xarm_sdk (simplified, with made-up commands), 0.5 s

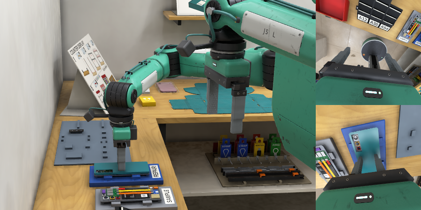R 552 -277 46, 0 -1 -100, -16 -99 1, 36. L 449 203 333, 0 0 -100, 0 -100 0, 110. Camera 845 1102 649, -27 -92 -29, -96 28 1
right.set_servo_cartesian([551.8, -277.3, 45.6, 179.5, 0.1, -9.4])
right.set_gripper_position(279)
left.set_servo_cartesian([448.7, 202.7, 333.0, -179.9, 0.1, 0.0])
left.set_gripper_position(850)

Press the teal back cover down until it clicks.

right.set_servo_cartesian([551.4, -276.9, 28.5, 179.5, 0.1, -9.4])
left.set_servo_cartesian([448.2, 202.8, 332.8, -180.0, 0.1, 0.0])
